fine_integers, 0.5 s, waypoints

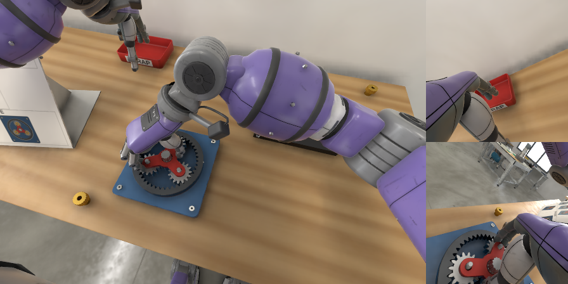R 302 172 49, 0 2 -100, -54 84 2, 66, tips 14 6 125, 23 86 126, 6 88 125, -10 44 55. L 540 314 113, 0 1 -100, -97 -26 0, 94, tips 15 8 124, 24 -101 126, 6 -102 125, -10 -41 66. Base. Head 15 60. Camera 162 18 420, 49 13 -86, 26 -96 0
30168,17207,4874,-8746,30135,303,6557,1440,610,12466,2346,8584,12563,625,8751,12523,-1007,4360,5542,54031,31394,11278,-24890,19125,75,9446,1523,802,12421,2366,-10119,12579,634,-10169,12545,-979,-4059,6646,0,0,0,2674,10435

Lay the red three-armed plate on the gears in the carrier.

30180,17194,5663,-8877,30097,299,7193,1461,252,12457,2370,8964,12512,602,9127,12523,-1005,4364,5534,54037,31400,11274,-24892,19126,76,9461,1530,821,12416,2371,-10112,12581,637,-10102,12518,-977,-4059,6636,0,24,1,2675,10433
